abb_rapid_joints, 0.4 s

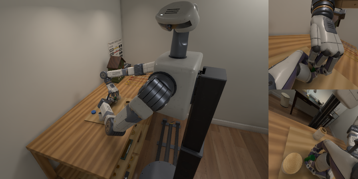R joints 66 11 -69 34 86 -109 -140, 576 -160 62, 0 -1 -100, -96 28 0, 14, tips 15 32 124, 24 61 125, 7 61 125, -10 41 63, -21 39 57. L joints 35 2 -47 58 77 -35 6, 576 -155 29, -28 -77 -57, -94 34 0, 7, tips 15 -31 124, 15 -62 125, 7 -45 62, -10 -43 56, -22 -42 51. Torso joints 814. Base. Camera -70 616 711, 43 -75 -50, -87 -49 -1
T_ROB_R: MoveAbsJ [66.2,10.8,-68.9,33.9,86.3,-108.9,-140.5], vmax, fine, tool0;
T_ROB_R: g_MoveTo 13.7;
T_ROB_R: Set_thumb [15.4,32.4,123.7];
T_ROB_R: Set_index [23.6,60.9,124.9];
T_ROB_R: Set_middle [6.6,61.4,125.3];
T_ROB_R: Set_ring [-10.2,40.7,63.4];
T_ROB_R: Set_little [-21.0,38.9,57.4];
T_ROB_L: MoveAbsJ [35.2,1.8,-46.5,57.6,77.4,-35.3,6.5], vmax, fine, tool0;
T_ROB_L: g_MoveTo 7.2;
T_ROB_L: Set_thumb [14.8,-31.5,123.7];
T_ROB_L: Set_index [15.4,-61.9,125.0];
T_ROB_L: Set_middle [6.9,-45.4,62.3];
T_ROB_L: Set_ring [-10.2,-42.9,55.9];
T_ROB_L: Set_little [-22.0,-42.0,51.2];
Set_torso [814.2];
Set_base [0.0,0.0,0.0];

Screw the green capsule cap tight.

T_ROB_R: MoveAbsJ [54.2,28.5,-56.3,61.6,92.9,-84.3,-87.3], vmax, fine, tool0;
T_ROB_R: g_MoveTo 0.0;
T_ROB_R: Set_thumb [18.3,59.5,112.7];
T_ROB_R: Set_index [21.8,47.7,119.8];
T_ROB_R: Set_middle [5.6,45.4,117.3];
T_ROB_R: Set_ring [-10.1,40.7,58.7];
T_ROB_R: Set_little [-20.0,39.9,54.4];
T_ROB_L: MoveAbsJ [35.1,1.8,-46.5,57.6,77.4,-35.3,6.4], vmax, fine, tool0;
T_ROB_L: g_MoveTo 0.0;
T_ROB_L: Set_thumb [15.6,-37.2,122.8];
T_ROB_L: Set_index [16.4,-54.8,123.0];
T_ROB_L: Set_middle [6.9,-45.5,62.3];
T_ROB_L: Set_ring [-10.6,-42.6,55.9];
T_ROB_L: Set_little [-21.6,-42.0,51.3];
Set_base [0.0,0.1,0.0];
